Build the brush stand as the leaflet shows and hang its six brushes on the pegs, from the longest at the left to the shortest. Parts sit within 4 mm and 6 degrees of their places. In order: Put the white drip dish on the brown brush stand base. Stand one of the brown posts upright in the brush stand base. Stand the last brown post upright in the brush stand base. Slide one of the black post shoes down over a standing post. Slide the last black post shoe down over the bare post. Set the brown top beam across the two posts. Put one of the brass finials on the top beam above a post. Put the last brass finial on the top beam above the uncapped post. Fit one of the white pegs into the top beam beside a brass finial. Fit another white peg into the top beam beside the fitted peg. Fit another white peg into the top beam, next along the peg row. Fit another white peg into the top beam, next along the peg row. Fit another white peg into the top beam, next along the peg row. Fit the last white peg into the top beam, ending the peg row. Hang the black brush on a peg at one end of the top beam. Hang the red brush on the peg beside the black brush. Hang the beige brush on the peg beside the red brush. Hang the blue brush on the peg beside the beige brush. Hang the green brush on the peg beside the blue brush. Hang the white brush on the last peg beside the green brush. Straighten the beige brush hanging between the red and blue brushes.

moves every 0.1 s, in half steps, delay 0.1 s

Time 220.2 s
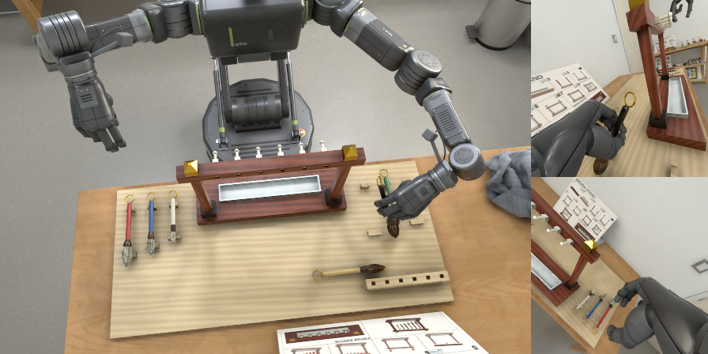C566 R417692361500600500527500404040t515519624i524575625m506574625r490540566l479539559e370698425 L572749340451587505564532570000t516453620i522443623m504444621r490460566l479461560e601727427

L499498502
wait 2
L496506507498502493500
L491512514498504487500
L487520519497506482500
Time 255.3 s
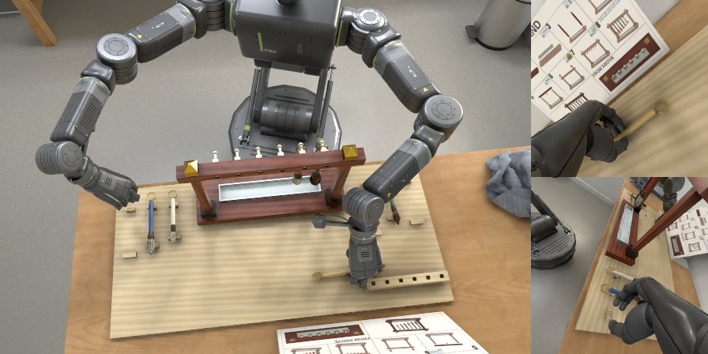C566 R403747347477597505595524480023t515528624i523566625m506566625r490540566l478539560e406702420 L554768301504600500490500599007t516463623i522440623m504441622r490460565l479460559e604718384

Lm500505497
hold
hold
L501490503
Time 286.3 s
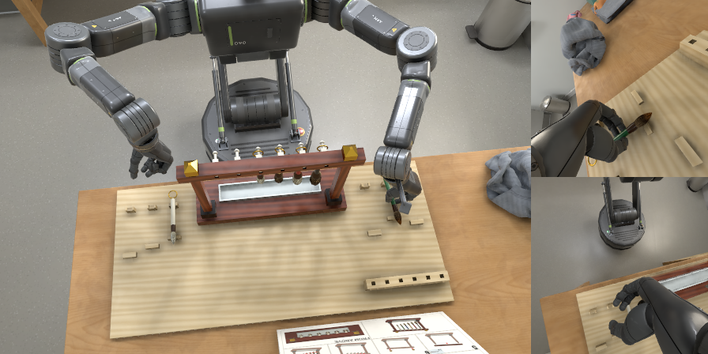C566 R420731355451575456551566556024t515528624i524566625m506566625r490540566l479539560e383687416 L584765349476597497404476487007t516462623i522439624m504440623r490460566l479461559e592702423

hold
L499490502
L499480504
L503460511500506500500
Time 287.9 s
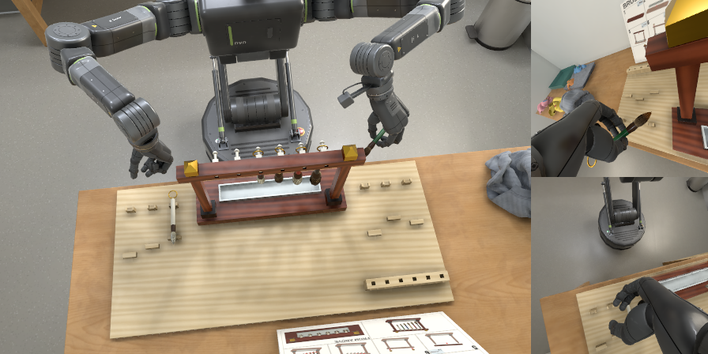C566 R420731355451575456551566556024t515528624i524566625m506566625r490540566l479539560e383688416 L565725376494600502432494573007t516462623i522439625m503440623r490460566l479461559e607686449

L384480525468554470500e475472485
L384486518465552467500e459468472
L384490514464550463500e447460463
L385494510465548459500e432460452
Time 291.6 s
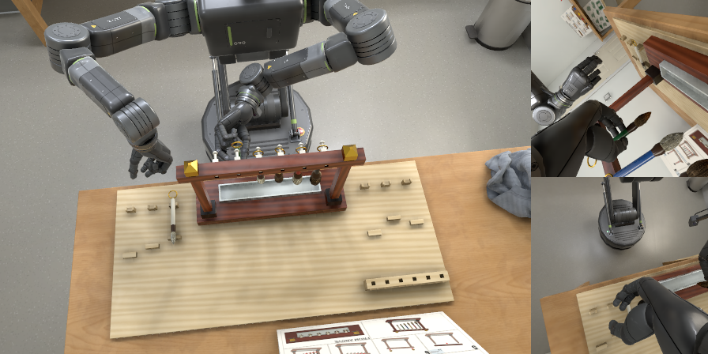C566 R420731355451575456551566556024t515528624i524566625m506566625r490540566l479539560e383687416 L482723359529500404596495529007t516462623i522439625m503440623r490460566l479461559e559681416

L504500476
L504502480
L504504489
L503504497
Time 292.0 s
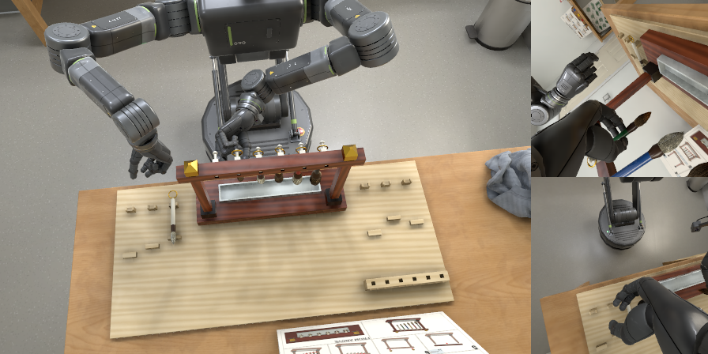C566 R419731355451575456551566556024t515528624i524566625m506566625r490540566l479539560e383688416 L482723354528500404596494528007t516462623i522439625m503440623r490460566l479461559e560683415

hold
hold
hold
R506500496502508494500t500496500i500504500m500504500 L501500503t500494498i500503499m500503499
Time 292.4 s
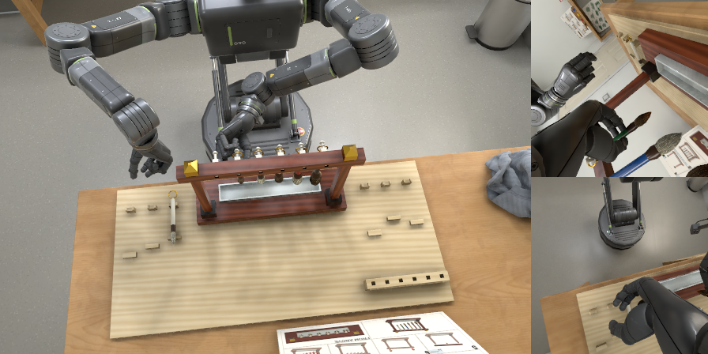C566 R420731355451575456551566556024t515528624i524566625m506566625r490540566l479539560e383688416 L482724353528500404596494528007t516462623i522439625m503440623r490460566l479461559e560684415

R511506487506516487500 Lt501500500i500501500m500501500
R519516475511526474500 Lt500501500i500499500m500499500
R525526464514534465500 Lt500502500i500498500m500498500
R527534456516540459500 Lt500502500i500497500m500497500
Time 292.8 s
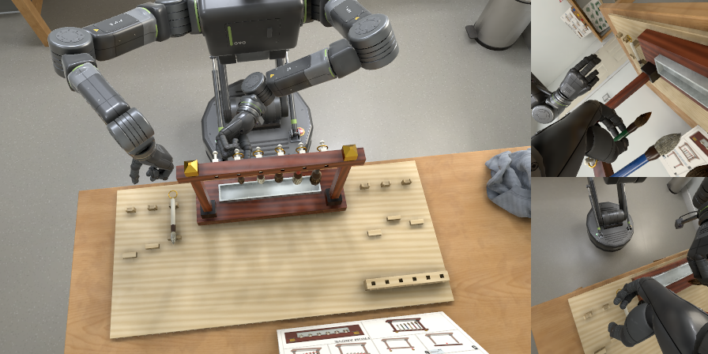C566 R422733352456583465564556552031t515524624i524570625m506570625r490540566l479539560e385689414 L482725353528500404596494528010t516464624i522438625m503439624r490460566l479461559e560684415

R530542453516544457500e524538466 L501498504t500502500i500497500m500497500
R531550451517544455500e523542468 L501496511t500504500
R529556451517544455500 L498496518t499506500i501499500m502499501
R527560456516542459500 L495496528m502499501
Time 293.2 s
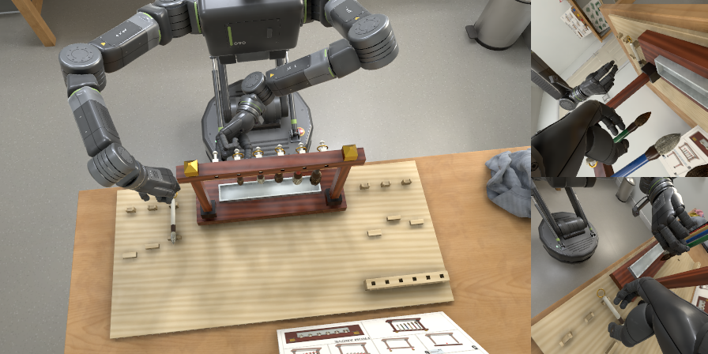C566 R428743343475596487590528534031t515524624i524570625m506570625r490540566l479539560e389696408 L482724354528500404596494528016t516467623i522435625m503436624r490460566l479461559e560684415

R523562463515540463500 L494496538t499504501m503498502e487492502
R518554472512530470500 L498494550505496504500m502498501e488488504
R512540483507520479500 L508492558509490509500t500502501i501499501e494484506
R509520492502510488500 L528490562522482518500
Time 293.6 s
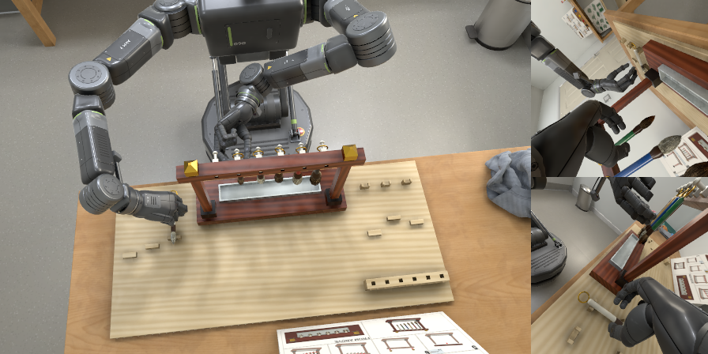C566 R433755336497600500599503513031t515524624i524570625m506570625r490540566l479539560e391707404 L481724361529503404596495529022t515472624i523435625m506434625r490460566l479461559e559682415

L551490561528476524500
L575490554534470530500
L593490544537464535500e570498525
L606490531539462536500e584502534
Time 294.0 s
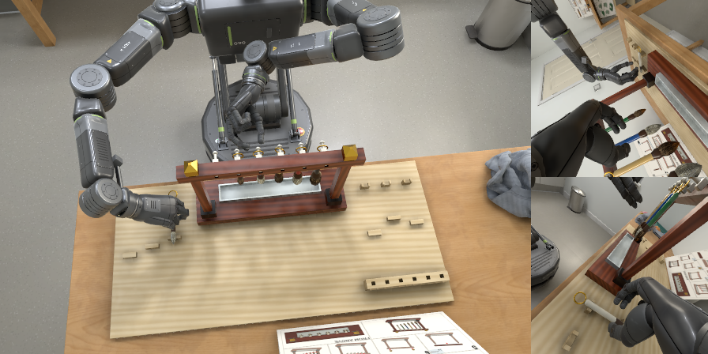C566 R434756335500600500600500510031t515524624i524570625m506570625r490540566l479539560e391709403 L492724373542526413590504544024t515473625i524434626m506434625r490460566l479461559e564680418

L612492525536462537500e596508542
L618494518534462537500e604518549
L622494513532462536500e608526557
L624492508532462536500e605532564
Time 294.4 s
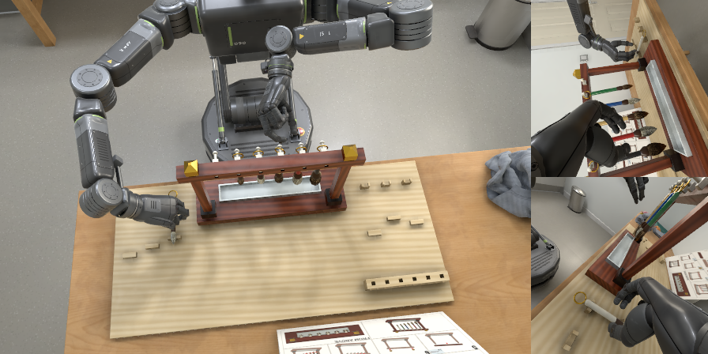C566 R434757335500600500600500510031t515524624i524570625m506570625r490540566l479539560e391710403 L514724378551556435574511566024t515473625i524434626m506434625r490460566l479461559e582681426

L625494506530462537500e599538571
L625494504527464539500e592544577
L626494502525464538500e583544580
L628494501525464540500e573544583
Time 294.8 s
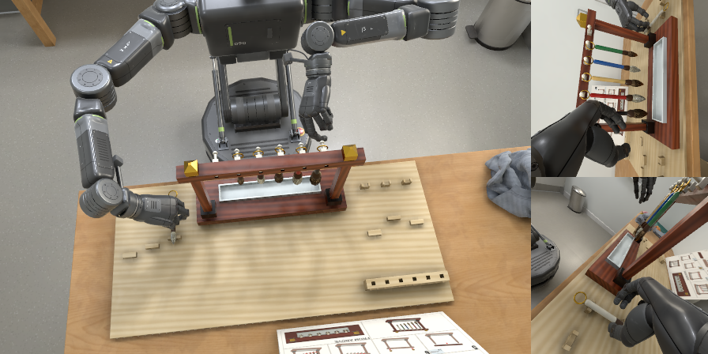C566 R434757335500600500600500510031t515524624i524570625m506570625r490540566l479539560e391710403 L538724379546579460553512584024t515473625i524434626m506434625r490460566l479461559e602688439

L626494500525464540500
L627492498524464542500
L625492497523466544500
L618490499521466545500
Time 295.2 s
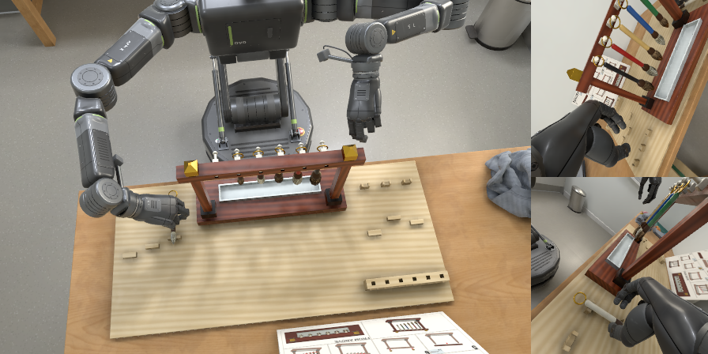C566 R434756335500600500600500510031t515524624i524570625m506570625r490540566l479539560e391709403 L562724380528595484528508596024t515473625i524434626m506434625r490460566l479461559e615697455

L605490501518468542500
L579490503514476534500
L554490503511484525500
L527492503506492513500
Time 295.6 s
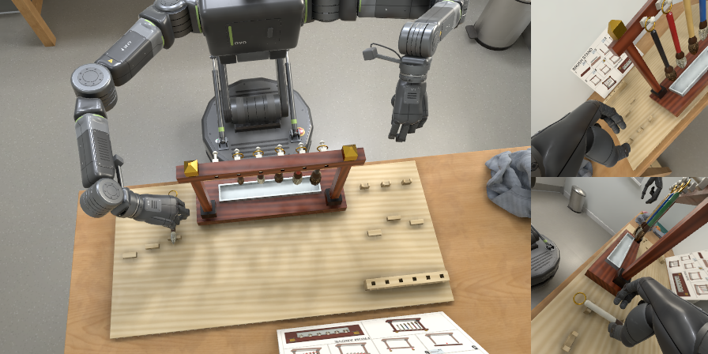C566 R434756335500600500600500510031t515524624i524570625m506570625r490540566l479539560e391709403 L580723380504600499509501600024t515473625i524434626m506434625r490460566l479461559e620704465

hold
hold
hold
hold
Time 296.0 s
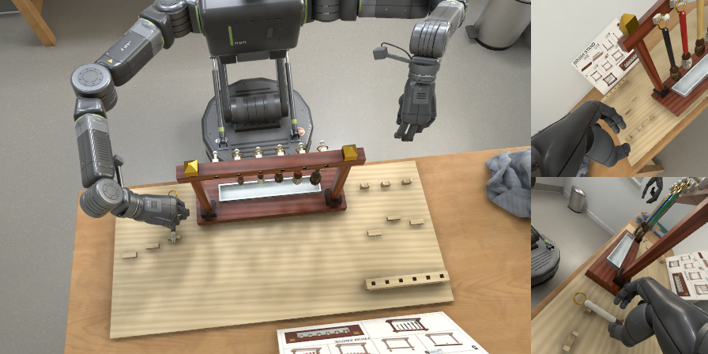C566 R434756335500600500600500510031t515524624i524570625m506570625r490540566l479539560e391709403 L582722380500600501506499600024t515473625i524434626m506434625r490460566l479461559e621705466

hold
L496498501
hold
hold
hold
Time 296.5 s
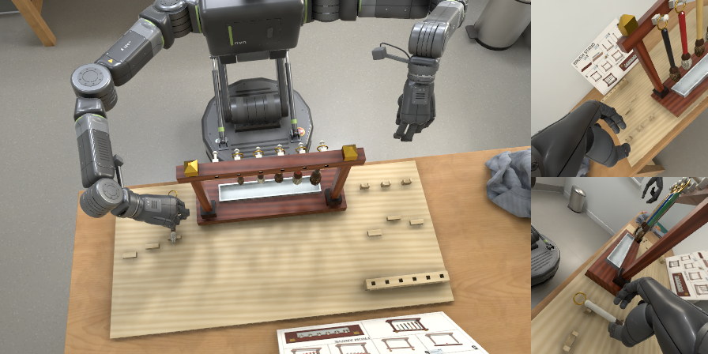C566 R434756335500600500600500510031t515524624i524570625m506570625r490540566l479539560e391709403 L581722380500600501506499600024t515473625i524434626m506434625r490460566l479461559e620704466

R499516502t500503500i500498500m500498500
R499534502i500499500m500499500
R497542501t501507499i500497499m500497499r500500498l500500499
R497532501t500499500i500501500m500501500r499500500l501500500
R499518502t500503500i500498500m500498500r500500499
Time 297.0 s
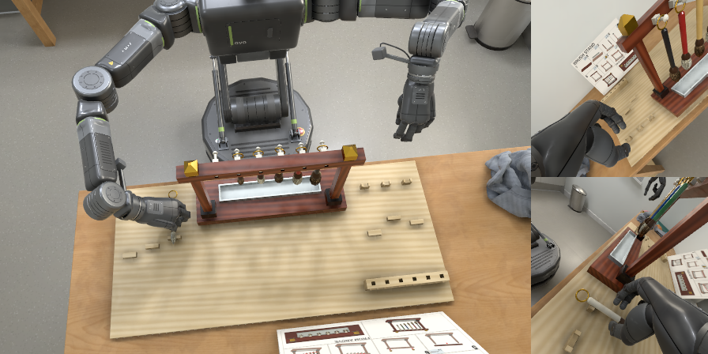C566 R434762335500600500599500510027t515527624i524568625m506569625r490540566l479539559e391712403 L581722380500600501506499600024t515473625i524434626m506434625r490460566l479461559e620705466

Rt500499501i500500501m500499501r500500501l500500501
Rt500502500m500499500
Rt501507498i500497499m500497499r500500499l500500498
Rt500499500i500499500m500499500r500500501l501500500
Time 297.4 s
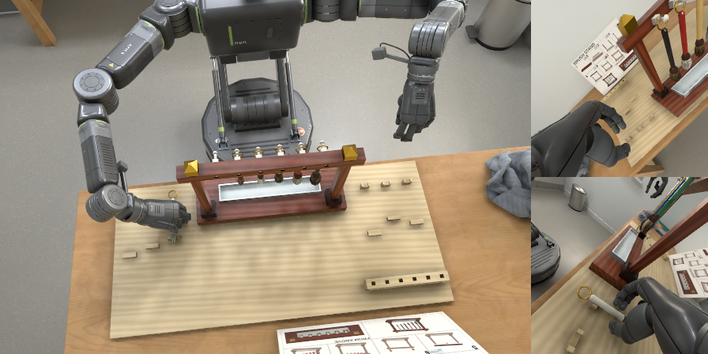C566 R434764335500600500600500510024t515528624i524567626m506567625r490540566l479539560e391713403 L581722380500600501506499600024t515473625i524434626m506434625r490460566l479461559e620705466

Rt500505500i498497500m499497500
Rt501508499i498494498m499494498r500500501l500500501
R499498504i499494499
Rt501510498i500494499m499494498
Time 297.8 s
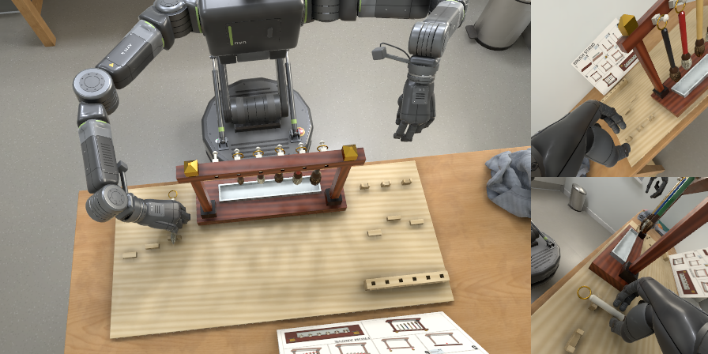C566 R434764335500600500600500510016t516533624i522564625m505564624r490540566l479539560e391713403 L581722380500600501506499600024t515473625i524434626m506434625r490460566l479461559e620705466

Rt501510497i500494498m499495497
Rt501511496m499495497
Rt500512496m499495497
Rm500495497
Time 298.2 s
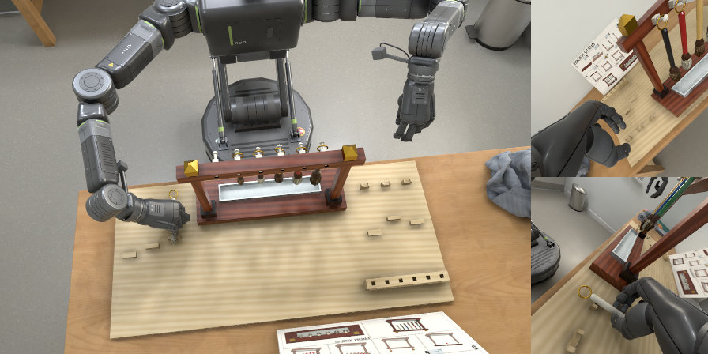C566 R434764335500600500600500510008t516537623i522560624m504560622r490540566l479539560e390713403 L581722380500600501506499600024t515473625i524434626m506434625r490460566l479461559e620705466

hold
hold
R499490502
R499482502
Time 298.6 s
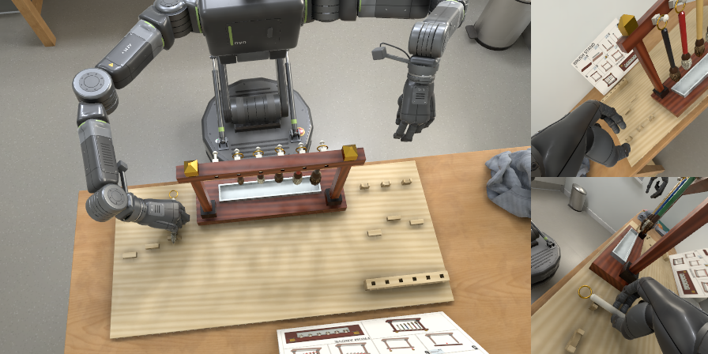C566 R434764335500600500600500510007t516538623i522560623m504560622r490540566l479539560e390713403 L581722380500600501506499600024t515473625i524434626m506434625r490460566l479461559e620705466

R496468507499492504500
R491458514497482509500
R483450526492468516500e506460500
R479448537490454524500 Le499496502
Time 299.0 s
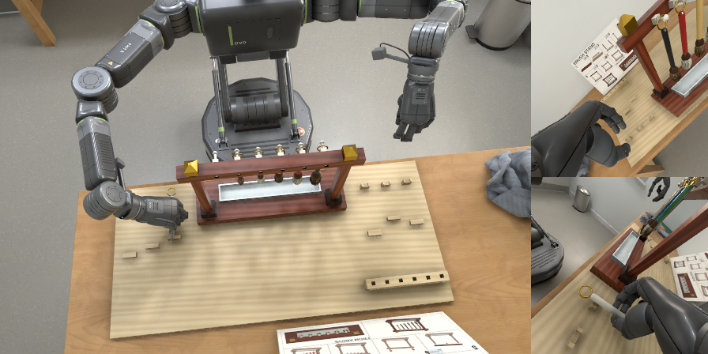C566 R433760336497600499599503515007t516538623i522560624m504560621r490540566l479539560e391711403 L581722380500600501506499600024t515473625i524434626m506434625r490460566l479461559e620705466

R476448547485444531500
R479450550484438535500
R483450551481438538500
R489454551480440542500
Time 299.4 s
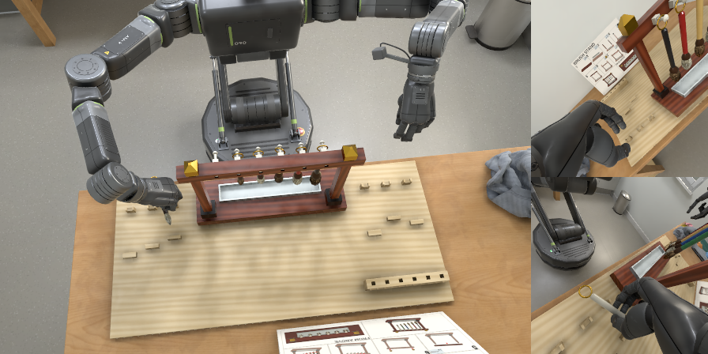C566 R428750344481597486586523546007t516538623i522560624m504560621r490540566l479539560e389702406 L581722380500600501506499600024t515473625i524434626m506434625r490460566l479461559e620704466

R496454549477442545500e492452523
R504458550476444547500e497452520
R512458546475446549500e508452515
R521464545477448551500e513456513
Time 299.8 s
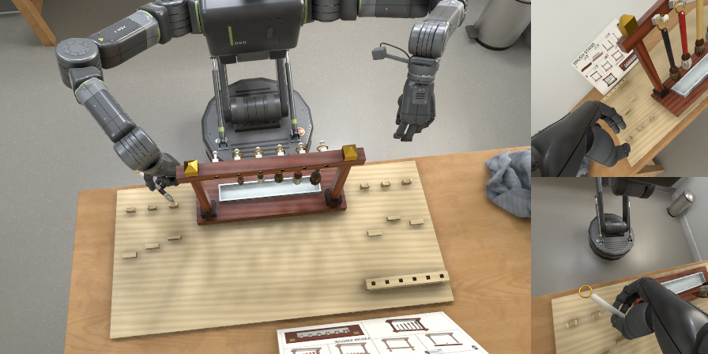C566 R427741352464585461552553568007t516538623i522560624m504560621r490540566l479539560e387693410 L581722380500600501506499600024t515473625i524434626m506434625r490460566l479461559e620704466

R528464541477450551500e525454506
R536466537476452553500e535454501
R542470533475452555500e550454496
R549472529475452555500e568438499
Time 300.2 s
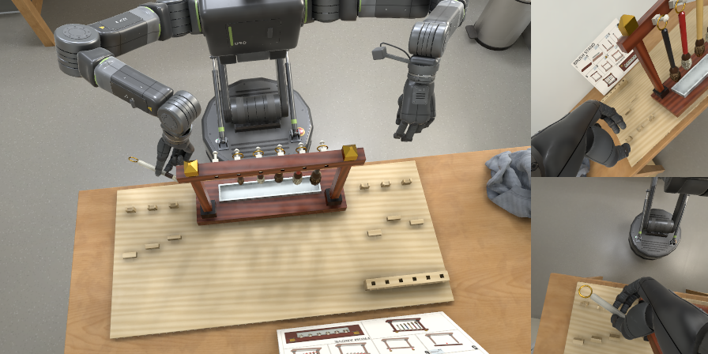C566 R431734359456562435505574567007t516538623i522560624m504560621r490540566l479539560e391684412 L581722380500600501506499600024t515473625i524434626m506434625r490460566l479461559e620704466

R553476526479454558500e580438499
R556476521479456558500e590446496
R558482515480458561500
R560482509482458559500e592484482
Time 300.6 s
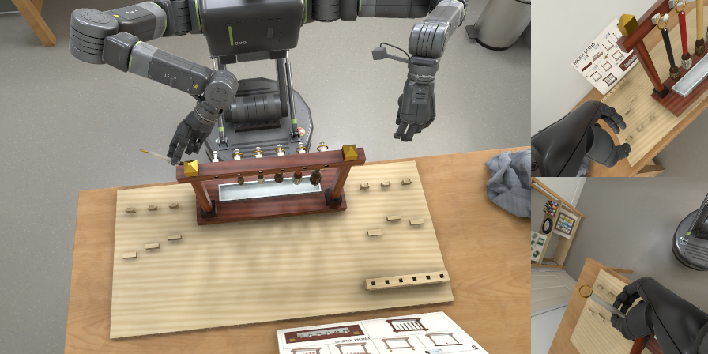C566 R442728362461534414456575549007t516538623i522560624m504560621r490540566l479539560e405673412 L581722380500600501506499600024t515473625i524434626m506434625r490460566l479461559e620704466

R559484505484460562500
R561486501485460563500
R558486496487460563500
R555488493489460564500
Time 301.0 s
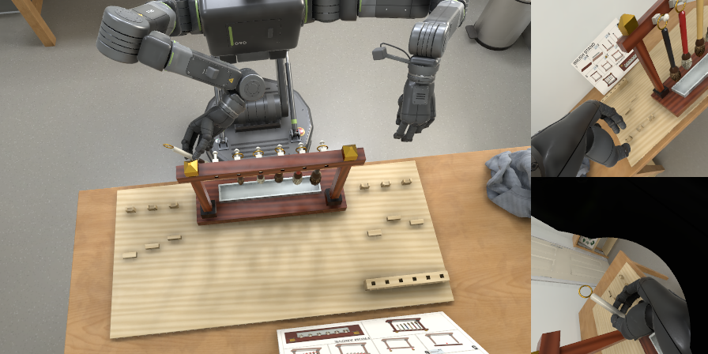C566 R455724363478510403419553524007t516538623i522560624m504560621r490540566l479539560e423670409 L581722380500600501506499600024t515473625i524434626m506434625r490460566l479461559e620704466

R550488489492462563500
R544490487493466559500
R533490490496474545500
R521494492497480533500
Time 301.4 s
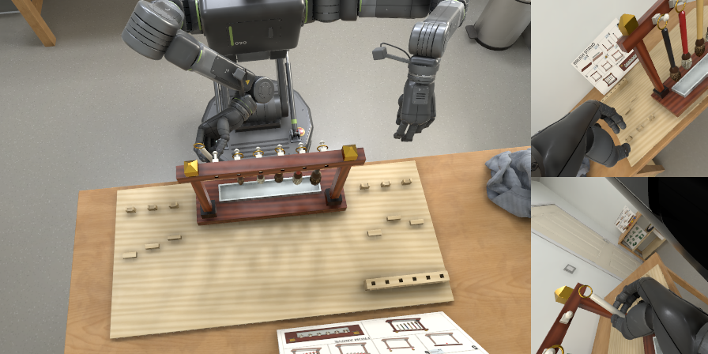C566 R466722360501500400401515499007t516538623i522560624m504560621r490540566l479539560e437668410 L581722380500600501506499600024t515473625i524434626m506434625r490460566l479461559e620704466

R509496497
R502498501500496506500
hold
hold
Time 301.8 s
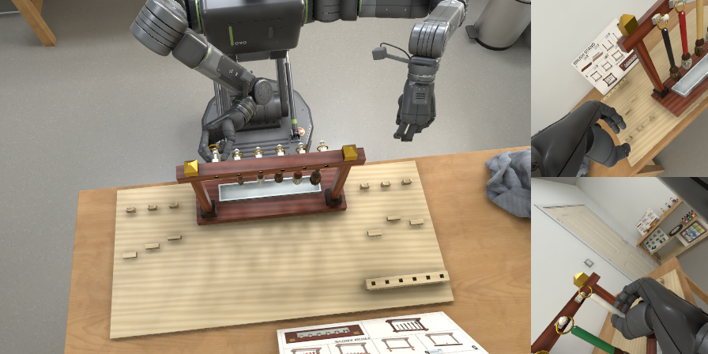C566 R470721359510500401401500490007t516538623i522560624m504560621r490540566l479539560e441667412 L581722380500600501506499600024t515473625i524434626m506434625r490460566l479461559e620704466

hold
hold
R495498503
hold
R496498501
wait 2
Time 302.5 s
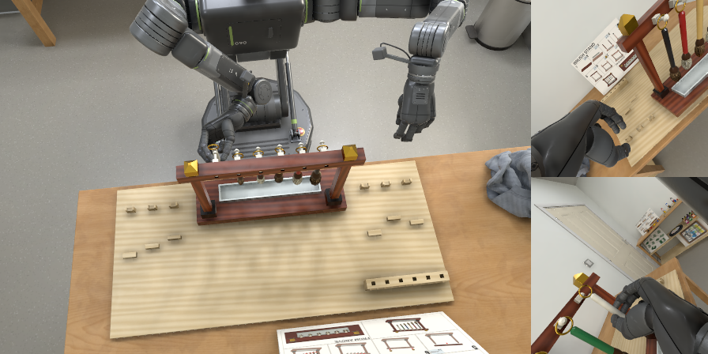C566 R469721359510500401401500490007t516538623i522560624m504560621r490540566l479539560e441667412 L581722380500600501506499600024t515473625i524434626m506434625r490460566l479461559e620704466

hold
R498498499493498502500
R500498494489496503500
R503500486491496503500
R503498480
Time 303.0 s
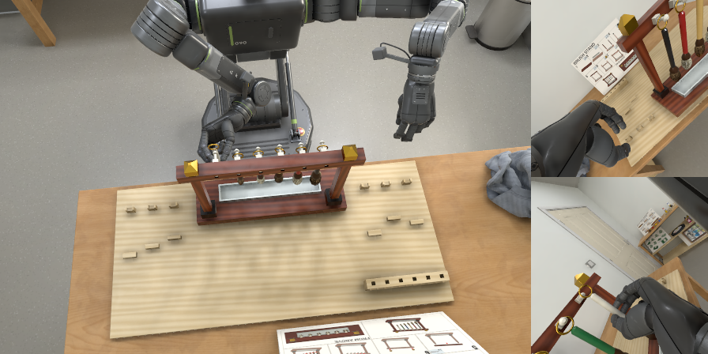C566 R470721358511497401401499489007t516538623i522560624m504560621r490540566l479539560e442668411 L581722380500600501506499600024t515473625i524434626m506434625r490460566l479461559e620704466

R502500475
R499500477
R497504482
R499504489
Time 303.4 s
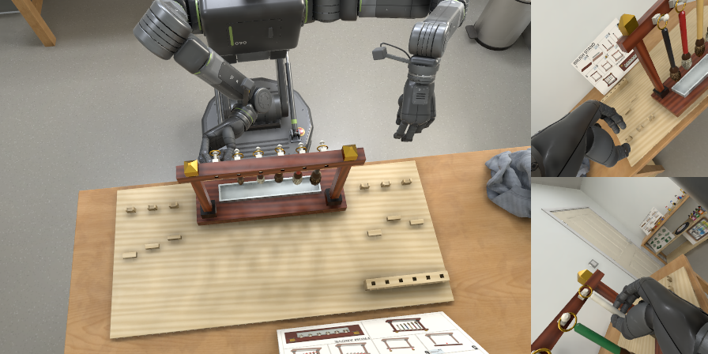C566 R470721354512495401401498488007t516538623i522560624m504560621r490540566l479539560e442669411 L581722380500600501506499600024t515473625i524434626m506434625r490460566l479461559e620704466

R499504496
R500504500
hold
hold
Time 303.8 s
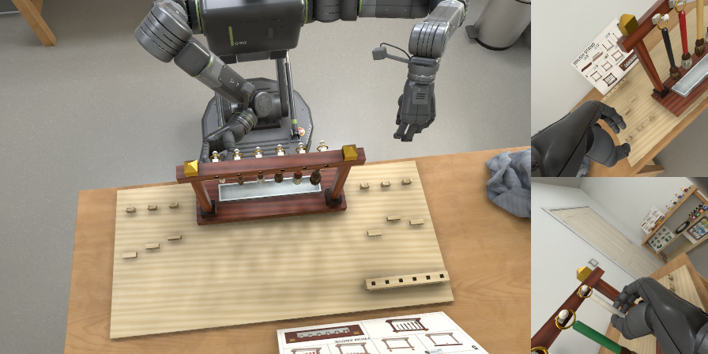C566 R470722352512495401401498488007t516538623i522560624m504560621r490540566l479539560e443670410 L581722380500600501506499600024t515473625i524434626m506434625r490460566l479461559e620704466

hold
Rt500509497i500496499m500497498
R497500503t500503499i500499499m500499499
R497498501t500499500i500501500m500501500
Rt500499500i500501500
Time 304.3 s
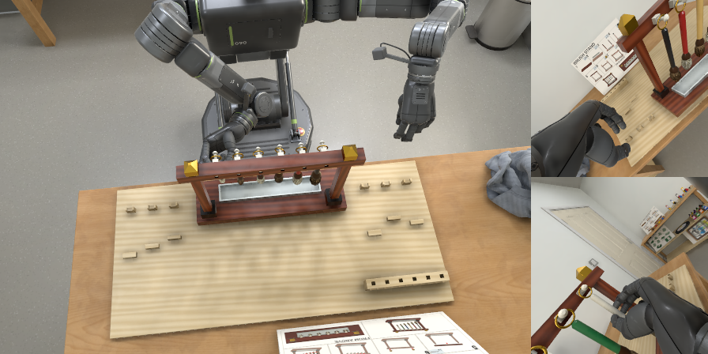C566 R470723352512495401401498488008t516537623i522560624m503560621r490540566l479539560e443670410 L581722380500600501506499600024t515473625i524434626m506434625r490460566l479461559e620704466

Rt500498500i500502500m500502500
R497498503i500502500
R497498509
R494498517t500495501i500502501m501502502
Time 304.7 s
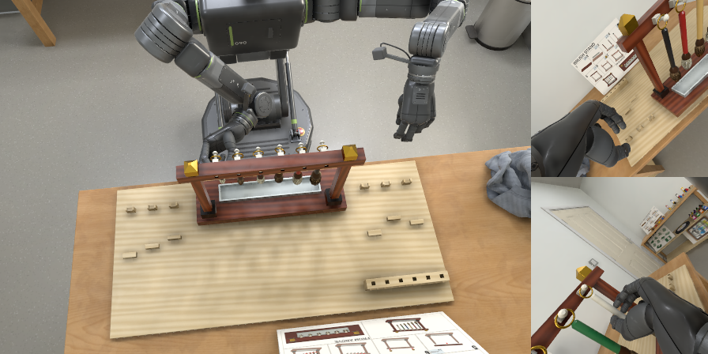C566 R470723352512495401401498488012t515535623i522562623m504562621r490540566l479539560e443670410 L581722380500600501506499600024t515473625i524434626m506434625r490460566l479461559e620704466

R494498530t500494501m502503503
R494498538499500497500t500494500i501502501m502502503
R496502543499496489500t500496500i501501501m502501502
R498508544499492478500i501501501m501501501
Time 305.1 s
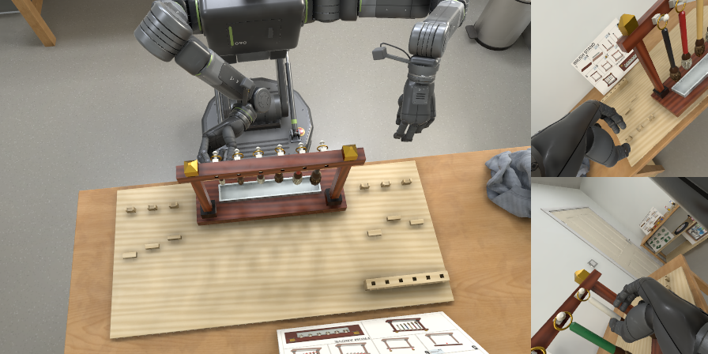C566 R470723357512495401401498488020t515530624i523565625m505565624r490540566l479539560e443669410 L581722380500600501506499600024t515473625i524434626m506434625r490460566l479461559e620704466

R506518540501488460500
R512524534500484443500
R518524527500482430500
R521524526502482425500e458522480
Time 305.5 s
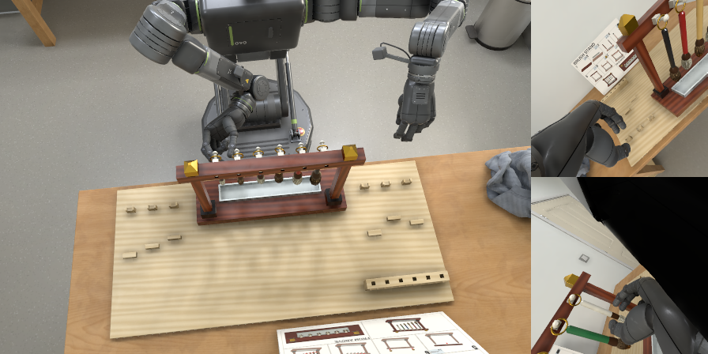C566 R471726364518491402404521481023t515528624i524566625m506566625r490540566l479539560e439671408 L581722380500600501506499600024t515473625i524434626m506434625r490460566l479461559e620704466

R523520525502484418500
R526516523502486418500
R527514520502488418500
R528510518502490418500
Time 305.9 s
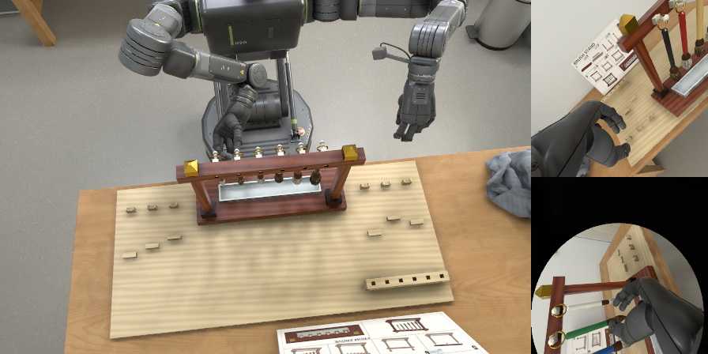C566 R476730369521481404431566472023t515528624i524566625m506566625r490540566l479539560e431676404 L581722380500600501506499600024t515473625i524434626m506434625r490460566l479461559e620704466

R530506516504492419500
R531502515504494417500
R534500511504494417500
R534498507506494418500
